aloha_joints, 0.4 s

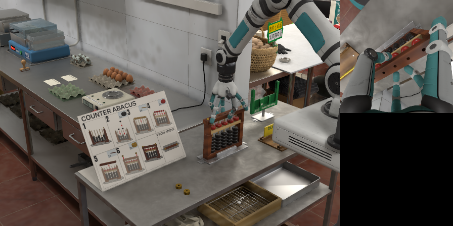R joints 4 46 95 0 39 -5, 627 -37 190, 0 0 -100, 100 3 0, 42, tips 0 -31 146, 104 -34 137, 17 22 146, -17 23 146, -100 -32 139. Torso joints 866. Base. Camera -635 1212 987, 73 -55 -41, -61 -79 0
[0.065, 0.803, 1.654, -0.003, 0.688, -0.090, 0.27, 0.000, -0.031, 0.146, 0.104, -0.034, 0.137, 0.017, 0.022, 0.146, -0.017, 0.023, 0.146, -0.100, -0.032, 0.139, 0.866, 0.000, 0.000, 0.000]

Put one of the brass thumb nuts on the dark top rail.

[0.066, 0.737, 1.667, -0.003, 0.740, -0.091, 0.28, 0.000, -0.030, 0.147, 0.112, -0.037, 0.130, 0.017, 0.024, 0.146, -0.018, 0.024, 0.145, -0.113, -0.037, 0.130, 0.866, 0.000, 0.000, 0.000]
